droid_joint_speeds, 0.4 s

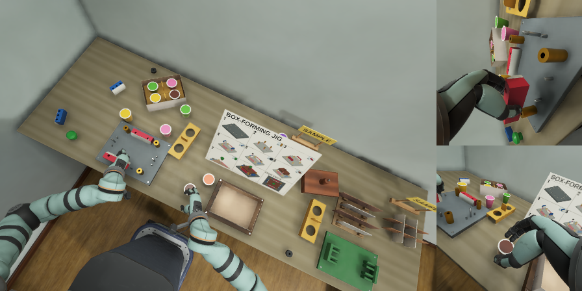R joints 38 41 -52 123 50 -77 99, 413 -31 135, -7 46 -89, 99 14 -1, 39, tips 13 14 104, 18 64 106, 3 65 105. L joints 20 35 -34 118 31 -124 69, 435 281 95, 0 60 -80, -100 0 0, 24, tips 12 -22 104, 18 -59 105, 4 -59 104. Torso joints 290. Base. Camera 381 -81 964, 32 3 -95, 42 -90 11

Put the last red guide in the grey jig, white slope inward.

[0.00, 0.00, 0.00, 0.00, 0.00, 0.00, 0.00, 0.52, 0.000, 0.000, 0.000, 0.000, 0.000, 0.000, 0.000, 0.000, 0.000, 0.02, -0.05, -0.20, -0.19, -0.17, 0.16, 0.10, 0.88, 0.002, 0.000, 0.001, 0.000, 0.000, 0.000, 0.000, 0.000, 0.000, 0.001, 0.000, 0.000, 0.000]
